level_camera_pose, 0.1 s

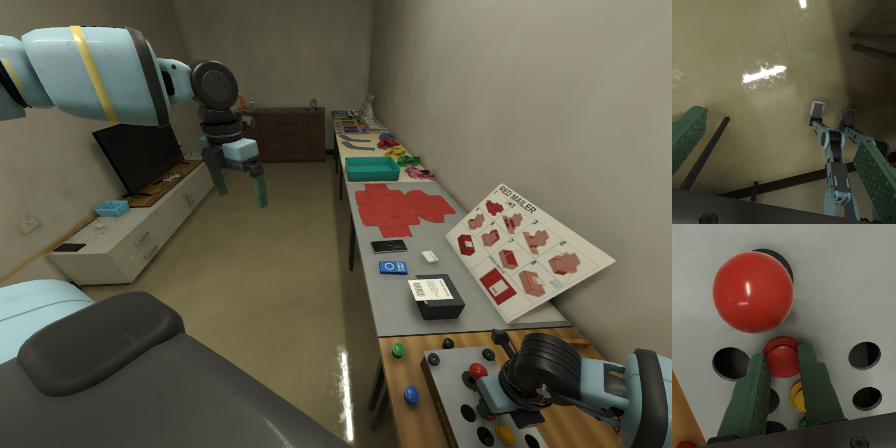R 318 580 147, 0 100 1, 99 0 11, 22. L -209 242 438, 0 100 0, 89 0 -45, 110. Base. Camera 651, 0 59 81, 100 0 0
R579645287500600501599500511022 L448560359500600500589500455110 B500500500

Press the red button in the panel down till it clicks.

R579644287499600500599501511013 L448560360500600500589500455110
